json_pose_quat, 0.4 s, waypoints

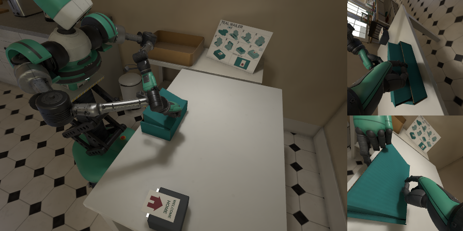R 597 -28 842, 2 2 -100, 21 98 2, 0, tips 33 77 95, 29 111 121, 6 40 64, -10 37 59, -22 38 55. L 450 96 847, 34 28 -90, -39 91 14, 0, tips 33 -78 95, 29 -110 121, 5 -40 64, -10 -37 58, -22 -38 54. Base. Camera 867 -607 1476, -29 66 -69, 92 40 1
{"right": {"position": [0.597, -0.028, 0.842], "rotation": [0.007, 0.104, 0.994, 0.011], "gripper": 0.000, "thumb": [0.033, 0.077, 0.095], "index": [0.029, 0.111, 0.121], "middle": [0.006, 0.040, 0.064], "ring": [-0.010, 0.037, 0.059], "little": [-0.022, 0.038, 0.055]}, "left": {"position": [0.450, 0.096, 0.847], "rotation": [0.196, -0.180, 0.958, 0.111], "gripper": 0.000, "thumb": [0.033, -0.078, 0.095], "index": [0.029, -0.110, 0.121], "middle": [0.005, -0.040, 0.064], "ring": [-0.010, -0.037, 0.058], "little": [-0.022, -0.038, 0.054]}, "base": [0.000, 0.000, 0.000]}

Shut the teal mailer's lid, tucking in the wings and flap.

{"right": {"position": [0.594, -0.028, 0.834], "rotation": [0.005, 0.096, 0.995, -0.001], "index": [0.034, 0.104, 0.123], "middle": [0.005, 0.040, 0.064], "ring": [-0.010, 0.038, 0.059]}, "left": {"position": [0.433, 0.101, 0.855], "rotation": [0.175, -0.207, 0.958, 0.092], "thumb": [0.034, -0.078, 0.095], "index": [0.027, -0.111, 0.121], "ring": [-0.009, -0.038, 0.059]}}
